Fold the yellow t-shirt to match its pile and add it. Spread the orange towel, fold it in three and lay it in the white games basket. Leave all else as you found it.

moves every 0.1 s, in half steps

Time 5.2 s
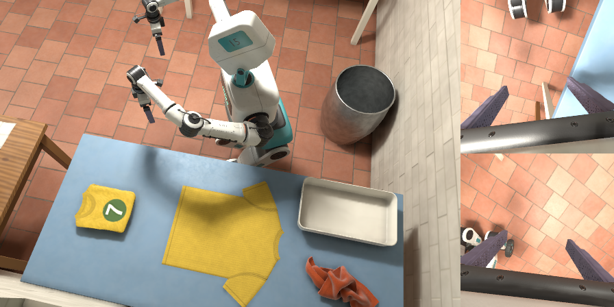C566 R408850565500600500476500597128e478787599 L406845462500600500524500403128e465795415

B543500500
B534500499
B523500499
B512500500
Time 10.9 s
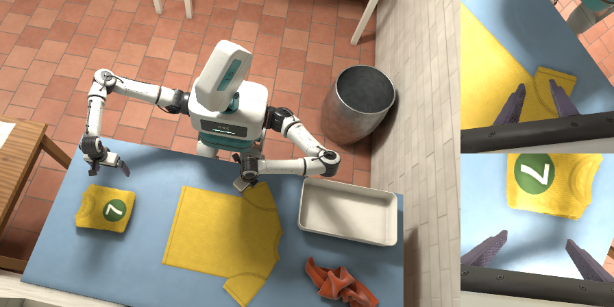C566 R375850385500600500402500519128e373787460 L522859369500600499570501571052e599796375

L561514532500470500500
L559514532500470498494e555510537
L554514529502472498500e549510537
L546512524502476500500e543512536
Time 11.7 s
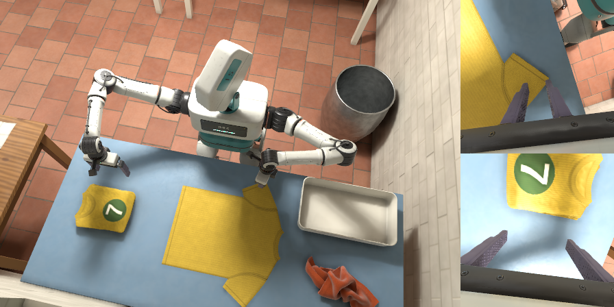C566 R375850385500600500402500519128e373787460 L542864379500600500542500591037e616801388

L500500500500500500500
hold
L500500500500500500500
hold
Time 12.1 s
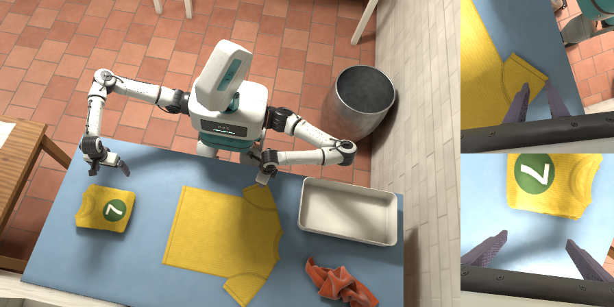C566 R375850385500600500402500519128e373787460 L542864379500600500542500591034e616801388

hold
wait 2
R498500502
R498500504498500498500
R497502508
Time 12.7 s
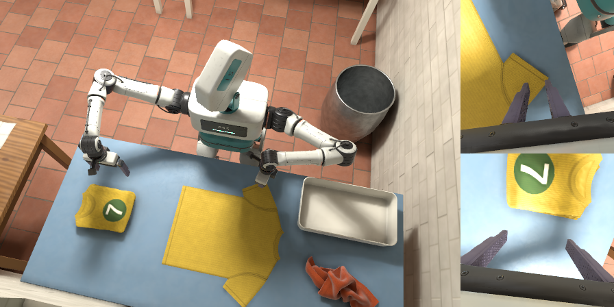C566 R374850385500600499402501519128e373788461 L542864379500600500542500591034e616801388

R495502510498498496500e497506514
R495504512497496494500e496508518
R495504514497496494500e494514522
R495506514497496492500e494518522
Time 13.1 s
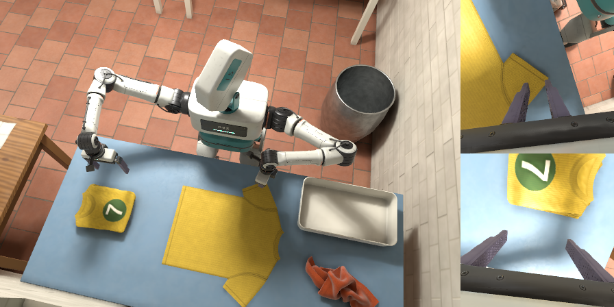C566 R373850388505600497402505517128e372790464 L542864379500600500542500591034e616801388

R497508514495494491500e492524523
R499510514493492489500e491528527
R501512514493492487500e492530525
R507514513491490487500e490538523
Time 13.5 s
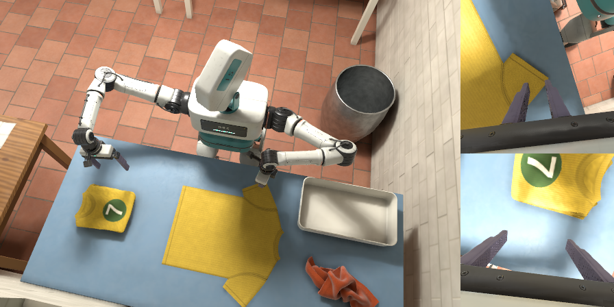C566 R373853391515599492402515510128e370796470 L542864379500600500542500591034e616801388

R513516509491486487500e490540521
R518518504489484485500e491542515
R524520500489482485500
R531518495487478485500
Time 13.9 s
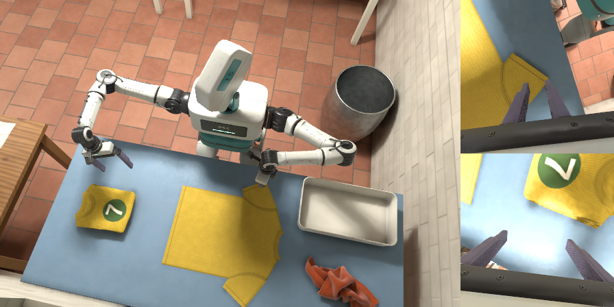C566 R378857392527595486404527495128e368806474 L542864379500600500542500591034e616801388

R539516490486474483500e490552497
R546516484486470483500e491554491
R552514479485468485500e490554481
R561508473483466486500
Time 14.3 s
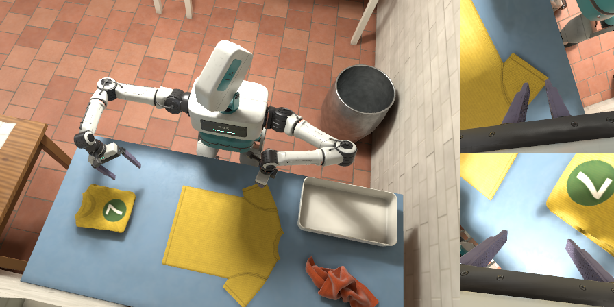C566 R387860388541590484410536473128e366818472 L542864379500600500542500591034e616801388

R567502470481462488500e495548465 Le498500500
R571498468481458490500e494540459
R582490465479454490500e497534447
R581488467478454494500e499526444
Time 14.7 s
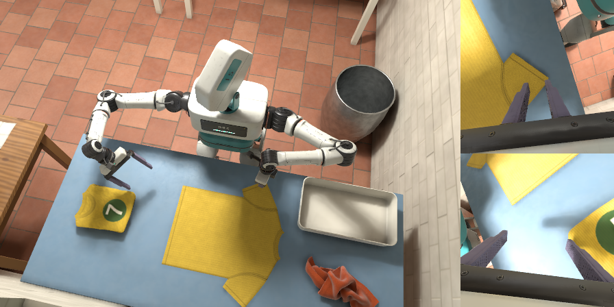C566 R405859381554583487430535438128e365827462 L542864379500600500542500591034e616801388

R581482471478454496500e501514444
R581476475478452498500e504506440
R580474479478452502500e506496436
R578474483479452506500e510490431
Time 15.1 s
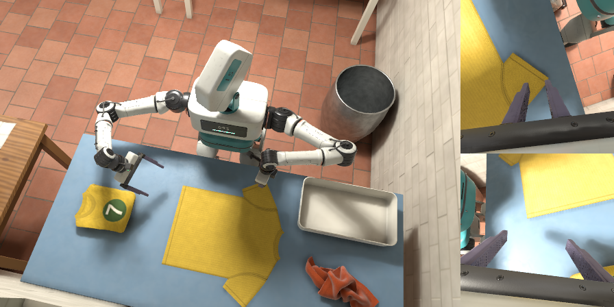C566 R420855376557582493454524415128e366829448 L542864379500600500542500591034e616801388

R574474487479452508500e512478433
R569474492481452510500e514466437
R562474498483454512500e517462441 Le500502500
R554476501483456514500e519458450
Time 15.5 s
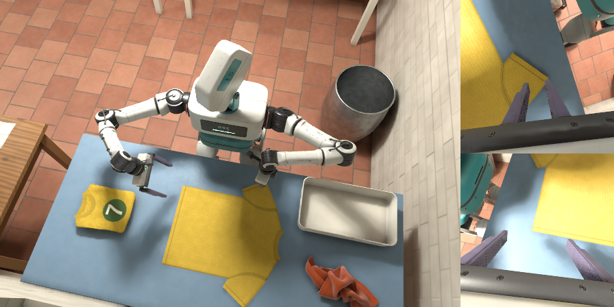C566 R436849374551586501488509401128e369823434 L542864379500600500542500591034e616801388

R548480502482458516500e520450456
R542480504484460519500e524448456
R533482507486462521500e526446462
R526484506488466521500e525442472
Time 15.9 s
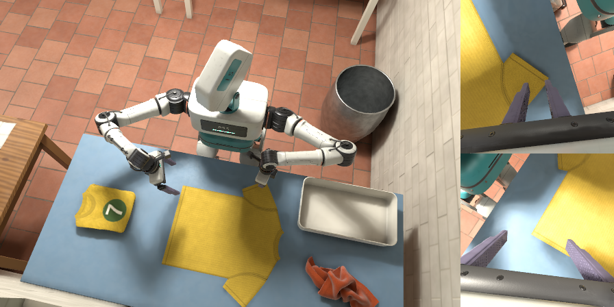C566 R446845376535594505522497403128e374811424 L542864379500600500542500591034e616801388

R520486506490470521500e526440478
R515488507490474521500e526444484
R509488507492476519500e525448488
R506488505494478520500e523450492
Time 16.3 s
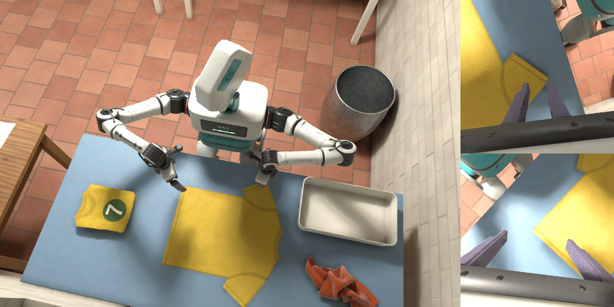C566 R449842377518598504542496409128e380799420 L542864379500600500542500591034e616801388

R502490502494482518500e522454496
R500492504495484516500e520462500
R498492504495486516500e518466502
R498492502497490514500e516470501
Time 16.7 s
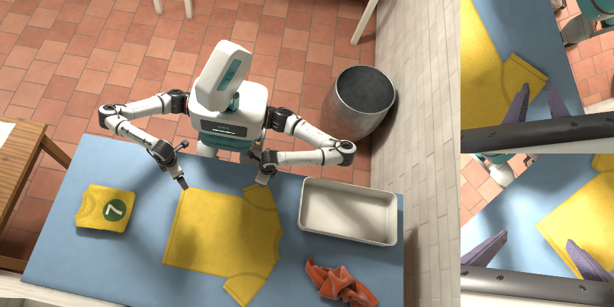C566 R448840378506600501553498415128e385790420 L542864379500600500542500591034e616801388

R498494502497492510500e514476501
R496496502497494508500
R498498502499496506500
R498498500e506490501
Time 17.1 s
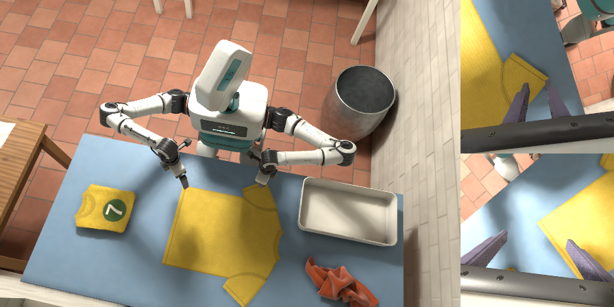C566 R448839378500600500556500417128e387786420 L542864379500600500542500591034e616801388

hold
R500500500 L500500500
hold
hold
R502506498498500500496 L500502500
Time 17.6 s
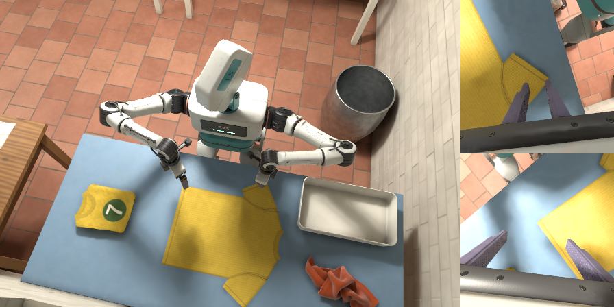C566 R448839378500600500556500417128e387785420 L542864379500600500542500591034e616801388

R504512496498500500484 L500504498500500500503
R507522495500500500500 L502508498
R509534491500500500468 L502512496500500500504
R511542489 L502516496
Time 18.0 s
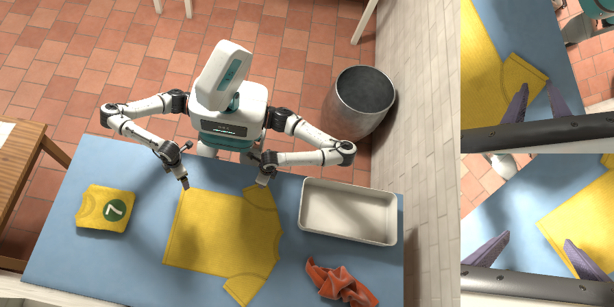C566 R449844377500600500556500417107e387787418 L542866378500600500542500591038e617802388

R511548489500500500472 L500518496
R511550491 L500518498
R511550491500500500484e503512486 L500518498
R509550491e503512488 L502518498
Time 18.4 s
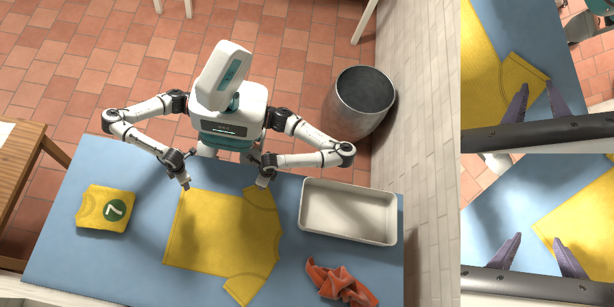C566 R452855374500600500556500417063e388790415 L542870378500600500542500591038e617804387

R507550493500500500484e501516488 L502518500
R505550494e499518488 L500518500
R504550496498500500489 L498518500
R504550498 L500518500
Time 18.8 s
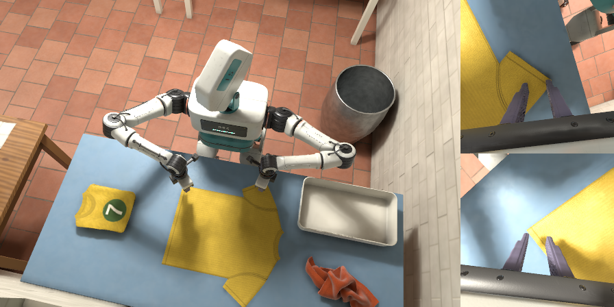C566 R453865373500600500556500417037e389794412 L542873378500600500542500591038e617805387

R502550498 L500518502
R500546498 L500516500
R500538500 L500514500
R500526500 L500510500
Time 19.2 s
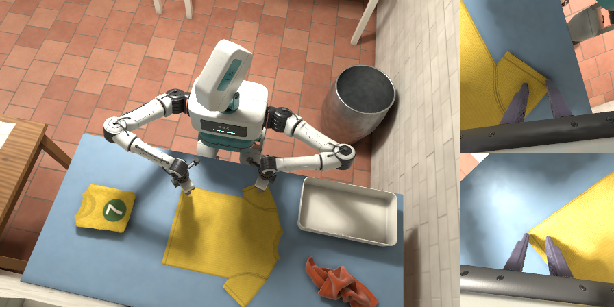C566 R453876373500600499556500417036e388799410 L542878378500600500542500591038e617807386

R500516500 L500506500
R498508500
hold
R500500500
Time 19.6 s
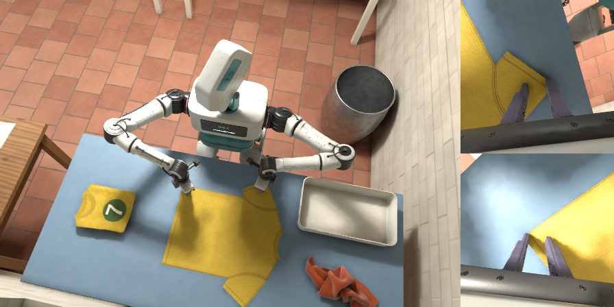C566 R453878373500600499556499417036e388800409 L542878378500600500542500591038e617807386

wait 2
R500502500 L500502500
R500504500
R500504500 L500504500
R500504500 L500504500
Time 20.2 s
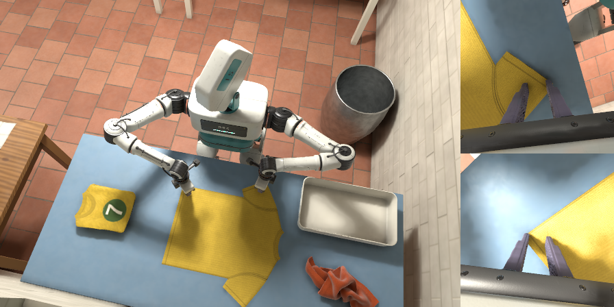C566 R453879373500600499556499417036e388800409 L542879378500600500542500591038e617807386

R500504500 L500506500
L500506500
R500502500 L500506500
R500504500 L500506500
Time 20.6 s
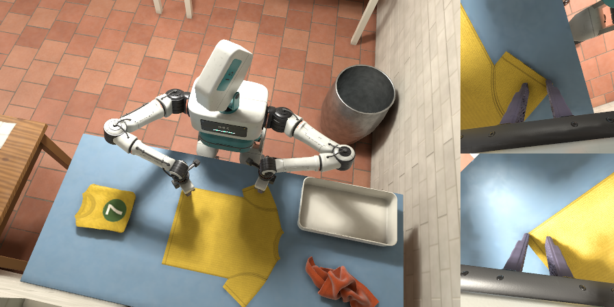C566 R453879373500600499556499417036e388800409 L542880378500600500542500591038e617808386

L500506500
hold
R500504500 L500508500
R500504500500500500495 L500506498500500500496
R502504498
R502504496502500500490 L498506496500500500490
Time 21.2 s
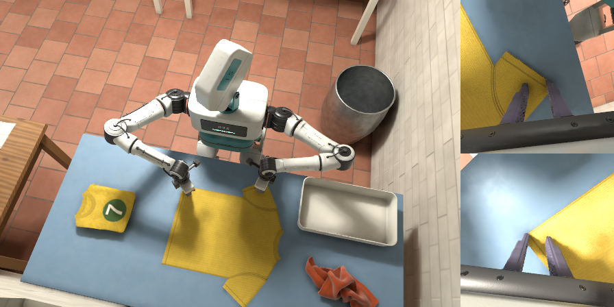C566 R453880373500600499556499417036e388800409 L542880378500600500542500591038e617808386

R504504496 L497506494
R502504496500500500495 L497506492500500500490
R503504494
R503504494500500500495 L499506494500500500494
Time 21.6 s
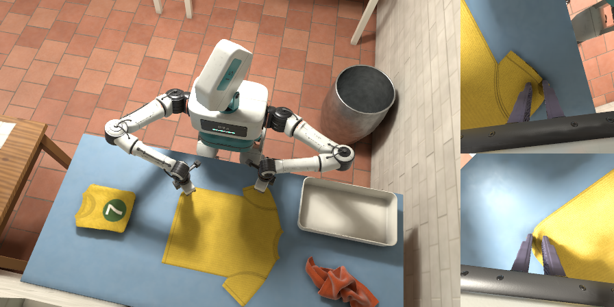C566 R454880372500600499556500417021e389801408 L542880377500600500542500591023e616808385

R503504494 L497506492
R503504494500500500494 L497504494500500500494
R503506492 L497506494
R503506494500500498497 L499506494500500500496
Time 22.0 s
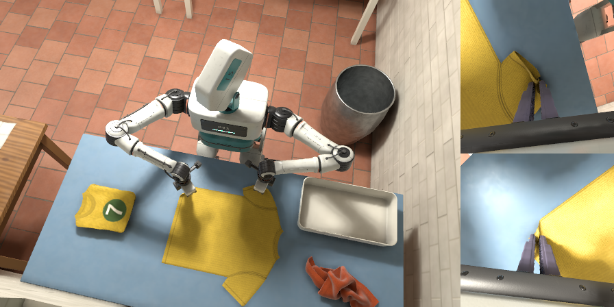C566 R454880371499600499556500417009e390801407 L541880376500600500542500591011e616808385

R503504494 L497506492
R503504494500500500500 L497506492500500500495
R505506494
R505506494 L499506494
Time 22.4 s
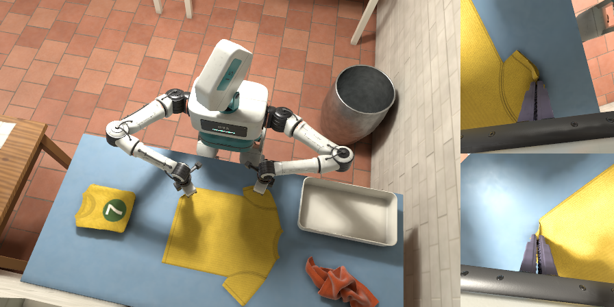C566 R455880370500600499556500417004e390801407 L541880374500600500542500591002e615808384

R503504494
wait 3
L500504498
hold
hold
R500500498 L498490496
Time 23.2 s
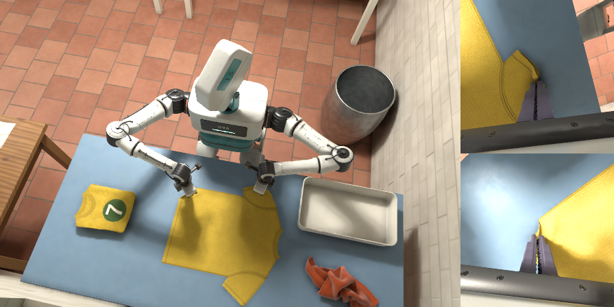C566 R455880370500600499556500417004e391801406 L541880374500600500542500591002e615808384

R500494498502502498500 L499474492
R498488496502506498500 L497462490498498498500
R499482494500510500500 L497456486498496498500
R497480492500520500500 L496454480500494500500
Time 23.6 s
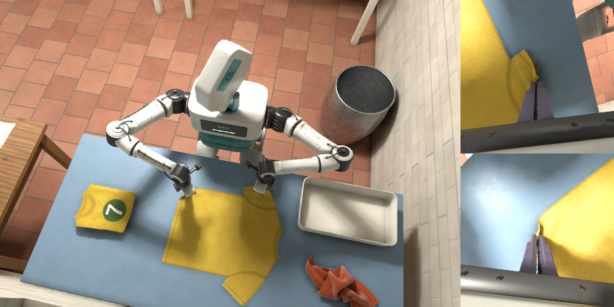C566 R455877369500600500553500415004e391800406 L540872372501600499540500591002e614805384

R499482490500526500500 L494454475500492502500
R497484488500530500500 L495454471500492500500
R497482488500530500500 L495454467500490500500
R497482486500530500500 L494458461500490500500
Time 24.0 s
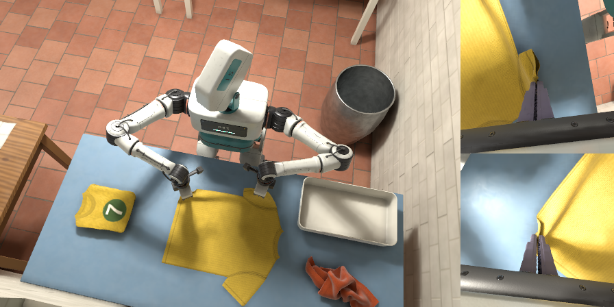C566 R455873367501600500533500406004e391798407 L539862366500600500534500594002e612802383

R497484486500530500500e508484501 L492460457500490500500e479476492
R497486484500530500500 L490464457500490500500
R495488484500530502500 L492468453498490500500
R496488482500530500500 L490474451498492500500
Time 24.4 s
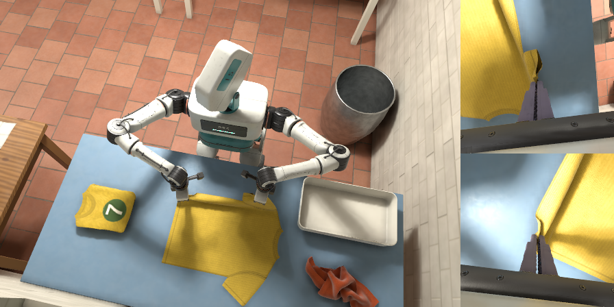C566 R454870364500600500514500401004e393795406 L537855357500600500528500596002e607797381

R496490480500530500500 L491478449500492500500
R496494480500530500500 L491484447500490498500
R496496482500530500500 L489492445498490500500
R496498482500530500500 L489498445498490500500
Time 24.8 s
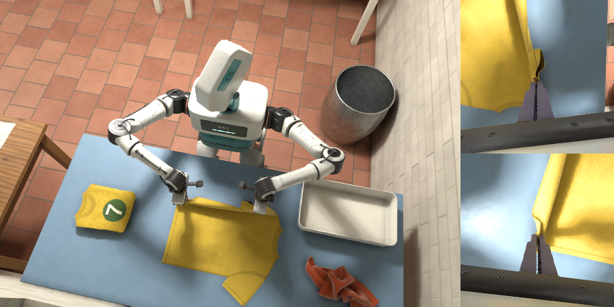C566 R453868359501600500490500400004e394795406 L535850346500600501521499598002e601796377

R496500480500528502500 L491502447498490500500
R496502482500528502500e511492495 L491508447498490500500
R496504482500530500500e508492497 L491514447498492500500
R496506482500530500500 L490520451500492500500
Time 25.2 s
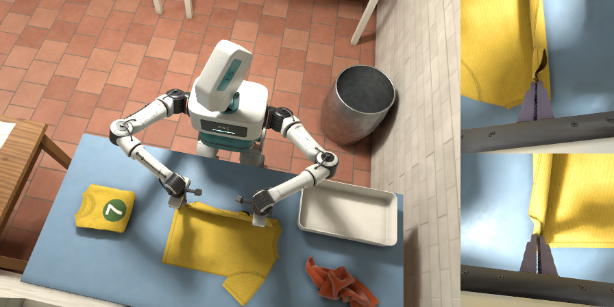C566 R452868355500600500468500405004e397794404 L533851334500600500514500599002e595797373

R496510482500530500500 L490526451500490500500
R497510484498530500500 L490530453498490500500e473506485
R497512484498530500500 L492534457498490500500
R497512486500530500500 L494536461498490500500
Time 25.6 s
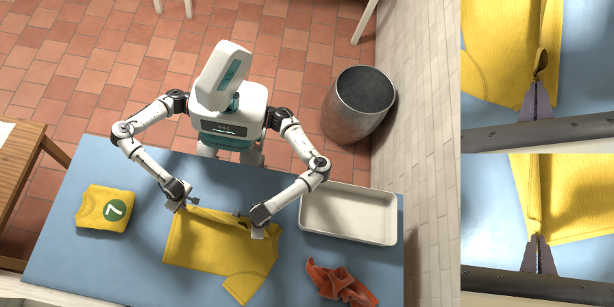C566 R452870351500600500447500415004e398794403 L531857323501600500507499600002e588799369

R497514488500530500500 L493542465498490500500
R497516490500530500500 L493544469498492502500
R499516490500530500500 L494544473500492502500
R499516492500530500500e509498495 L498544478500490500500
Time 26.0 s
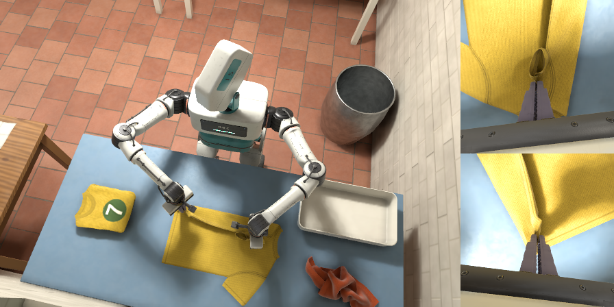C566 R451874348500600500427500432004e399796401 L529867315500600500500500600002e585803366

R499516494500528500500 L497542484498490500500
R500514496500518500500 L497538490498494500500
R500512498500510500500 L499532494
L500520496500498500500
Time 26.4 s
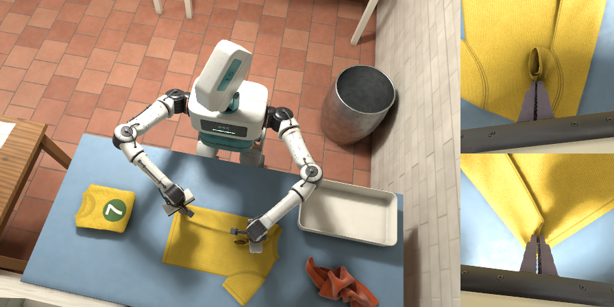C566 R451877347500600500417500444004e400796401 L529876313500600500495500600002e583807365

hold
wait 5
R500502500500500500526 L500500500500500500528
hold
hold
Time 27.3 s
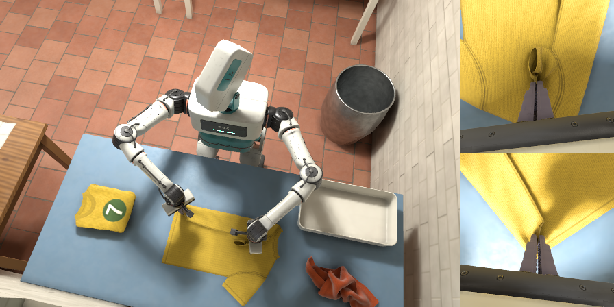C566 R451878347500600500417500444004e400796401 L529877312500600500494500600002e583808365

hold
hold
hold
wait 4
R498500500 L500500498
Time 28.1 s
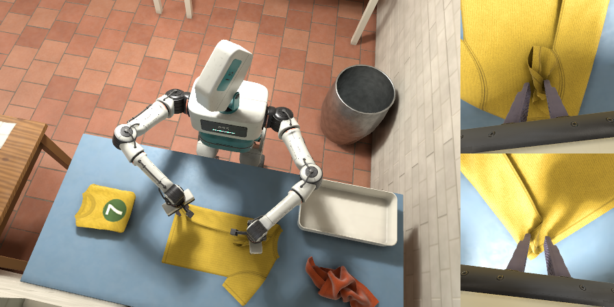C566 R451878347500600500417500444030e400796401 L529877312500600500494500600030e583808365

R490500495 L499500488
R483500488 L500500476
R479500486 L501500470
R479500486 L503500468
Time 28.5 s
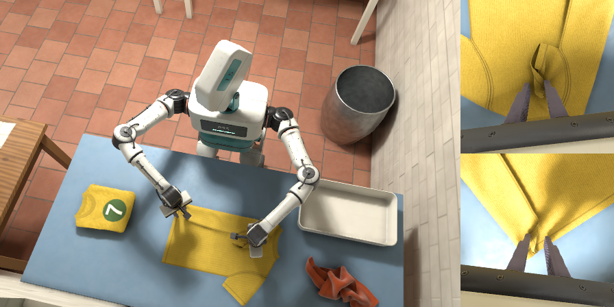C566 R448878345501600500417501444030e399797401 L529877308500600500494500600030e580808364

R479500484 L501502470
R479500486 L501500468
R479496486 L501496468
R479492486 L501492470
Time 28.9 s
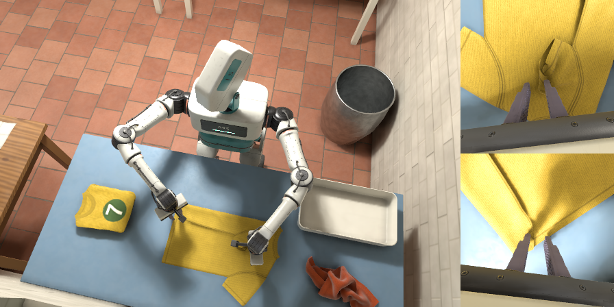C566 R443877342500600500417501444030e398798401 L530876301500600500494500600030e573810362

R487492489 L502490480498498500500
R494492495500500500503 L501488490498494500506
R496486498498500500500 L499480492496486502500
R494480495496500498504 L497470490494480501510
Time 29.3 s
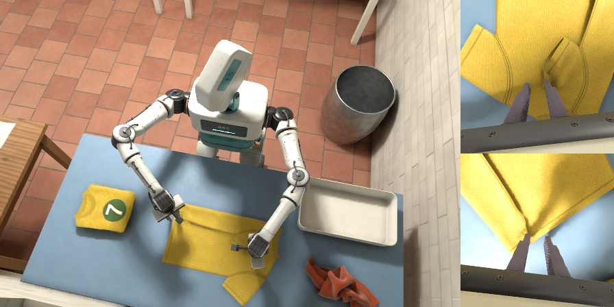C566 R441875340501600500417500444033e398798402 L530873298500600499489501599037e571809362

R495476491496500498500e497486508 L497468488492476503500
R497474490496500498500 L495472486491474505500
R497478488496498498500 L497478484493472507500
R497484488494500497500 L495482484493472507500
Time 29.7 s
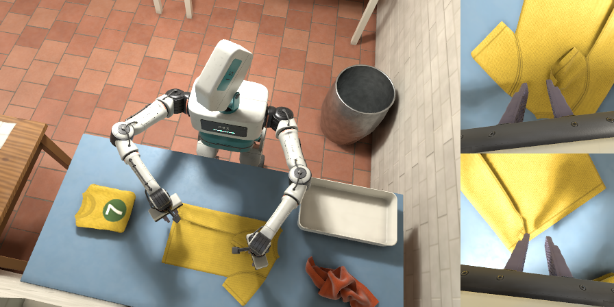C566 R440870339503600497417500444034e397796403 L529868295498600493472506596040e572806362

R497488486494500497503 L494486483491472509500
R497490484494500497500 L494486483491472509500
R498492482496500498500 L494486483491472509500
R498492480496500498500 L490488483493472509500
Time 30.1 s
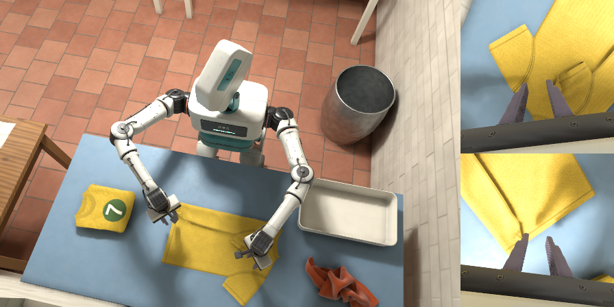C566 R440867335505600493418500443037e397796403 L527864291493599485449509586040e574804363

R500494480494500495500 L492488483493472511500
R500494478494500495500 L492488483491474509500
R500494476494500497500 L492488483491474509500
R500494474494500497500 L492490483491472509500
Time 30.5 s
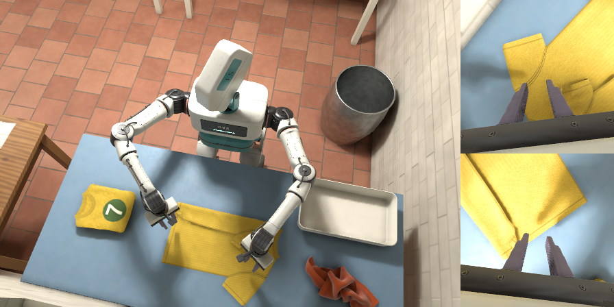C566 R440866330507599489418500443037e397797402 L525861287489597477432509573040e576804364

R500496474496500498500 L492492483491472509500e506490505
R499494472496500498500 L490492483491472509500e504490504
R501494470494500495500 L488492483491472509500e502494502
R501496470494500495500 L490494483491474509500e502494502
